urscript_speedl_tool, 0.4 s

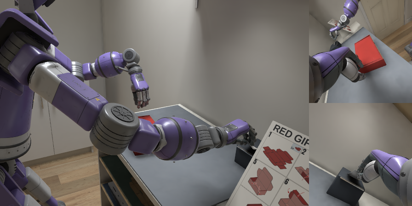R 323 462 822, 63 71 33, 63 -71 33, 0, tips 16 41 122, 21 52 124, 5 54 124, -12 50 121. L -65 472 1165, 0 100 0, -48 0 88, 20, tips 15 -29 124, 21 -64 126, 4 -65 126, -12 -65 122. Base. Camera 1411, 1 37 93, 100 -2 0

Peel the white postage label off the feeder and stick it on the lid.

speedl(in_tool([0.104, 0.017, -0.118, 0.00, -0.07, 0.07]), a=5) # right
rq_move(255) # right
set_thumb([0.000, 0.000, 0.000]) # right
set_index([0.000, -0.002, -0.001]) # right
set_middle([0.001, -0.002, -0.001]) # right
set_ring([0.000, 0.000, 0.000]) # right
speedl(in_tool([0.000, 0.000, 0.000, 0.00, 0.00, 0.00]), a=5) # left
rq_move(201) # left
set_thumb([0.000, 0.000, 0.000]) # left
set_index([0.000, 0.000, 0.000]) # left
set_middle([0.000, 0.000, 0.000]) # left
set_ring([0.000, 0.000, 0.000]) # left
set_base([0.000, 0.000, 0.000])
